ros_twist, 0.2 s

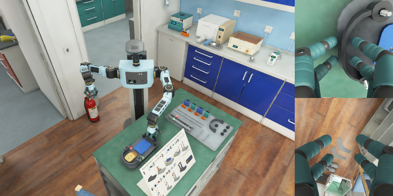R 252 -401 174, 0 0 -100, 26 97 0, 37, tips 19 -26 131, 19 27 131, -19 27 131, -19 -27 131. L 613 137 52, -1 1 -100, 74 -67 -1, 19, tips 18 18 131, 19 -18 131, -19 -18 131, -19 18 131. Base. Camera 1554 98 1314, -74 0 -67, 0 100 -1

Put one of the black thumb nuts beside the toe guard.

right_twist: {linear: {x: 0.000, y: 0.000, z: 0.000}, angular: {x: 0.00, y: 0.00, z: 0.00}}
right_gripper: {position: 0.037}
right_thumb: {thumb_x: 0.000, thumb_y: 0.000, thumb_z: 0.000}
right_index: {index_x: 0.000, index_y: 0.000, index_z: 0.000}
right_middle: {middle_x: 0.000, middle_y: 0.000, middle_z: 0.000}
right_ring: {ring_x: 0.000, ring_y: 0.000, ring_z: 0.000}
left_twist: {linear: {x: -0.007, y: 0.017, z: 0.096}, angular: {x: 0.00, y: 0.00, z: 0.00}}
left_gripper: {position: 0.032}
left_thumb: {thumb_x: 0.000, thumb_y: 0.036, thumb_z: 0.000}
left_index: {index_x: 0.000, index_y: -0.034, index_z: 0.000}
left_middle: {middle_x: 0.000, middle_y: -0.032, middle_z: 0.000}
left_ring: {ring_x: 0.000, ring_y: 0.034, ring_z: 0.000}
cmd_vel: {linear: {x: 0.000, y: 0.000}, angular: {z: 0.00}}
